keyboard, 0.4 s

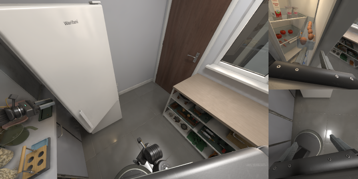R 41 773 142, -29 94 17, 63 5 78, 110. L -558 473 369, 46 40 79, 87 -1 -50, 44. Base. Camera 975, 0 70 72, 100 0 0

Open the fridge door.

L> d9 r68 w56 i5 e23 l5
